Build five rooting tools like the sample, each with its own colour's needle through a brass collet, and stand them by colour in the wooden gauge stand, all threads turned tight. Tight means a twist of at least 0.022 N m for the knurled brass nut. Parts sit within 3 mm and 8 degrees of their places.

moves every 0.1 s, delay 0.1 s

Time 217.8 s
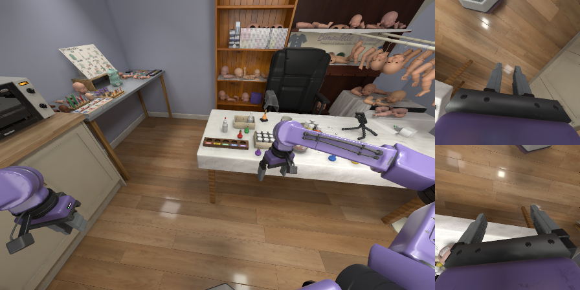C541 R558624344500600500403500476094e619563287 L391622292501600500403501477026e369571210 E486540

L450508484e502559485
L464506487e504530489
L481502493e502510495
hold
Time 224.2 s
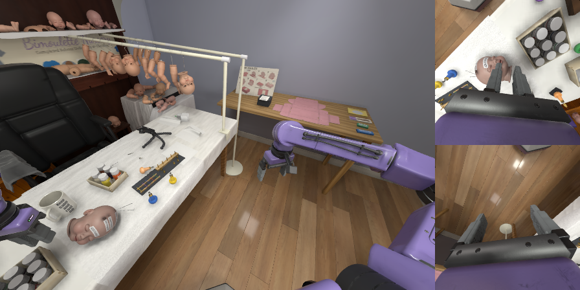C541 R557624344500600500403500476094e619563287 L373624287500600500403500476026e369588205 E486540

B525501569
L499501500 B527502574
B529502580
R499499500 L499501499 B530502582
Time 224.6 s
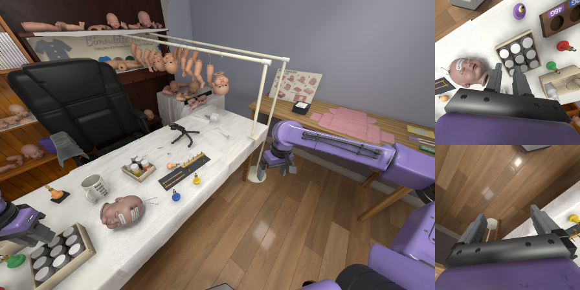C541 R557624344500600500403500476094e618563287 L373624287500600500403500476026e369588205 E486540

B530502583
B530502584
B530502583
B529502580
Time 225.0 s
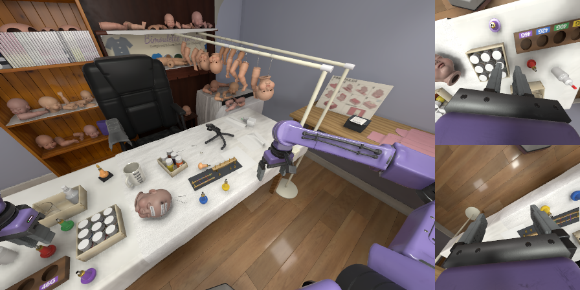C541 R557624344500600500403500476094e618563287 L373625286500600500403500476026e369588205 E486540

B528502577
B526502571
B523502564
B520502557
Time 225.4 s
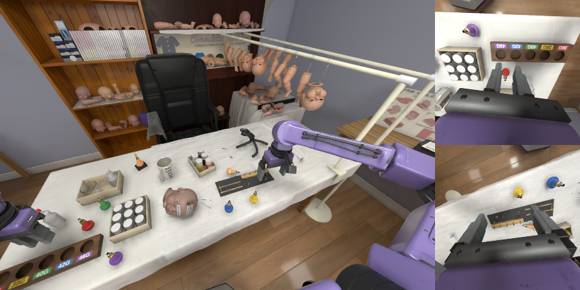C541 R557624344500600500403500476094e621563283 L373625286500600500403500476026e369588206 E486540

B518501548
R501500499 L501499500 B515501538
B511501528
R502500499 B507501519
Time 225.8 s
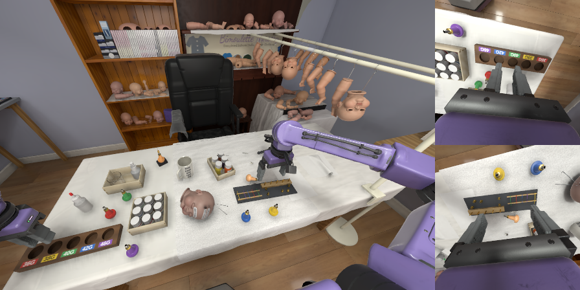C541 R557624344500600500403500476094e619563287 L373625287500600500403500476026e370588204 E486540

L501499500 B503501509
R502499498
hold
hold
